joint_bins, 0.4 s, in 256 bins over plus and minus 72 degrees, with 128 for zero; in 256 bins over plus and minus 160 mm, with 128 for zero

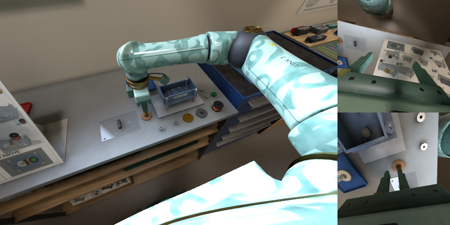R joints 97 20 -94 94 117 -101 21, 496 -47 873, 0 2 -100, -100 8 0, 22. L joints 147 68 -108 115 164 -132 95, 402 337 1106, 0 -1 -100, 1 100 -1, 110. Torso joints 256. Base. Head -21 55. Camera 168 -25 1279, 53 -21 -82, -36 -93 0

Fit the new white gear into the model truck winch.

131 121 130 89 122 144 164 51 128 128 128 128 128 128 128 255 128 128 128 128 128 128
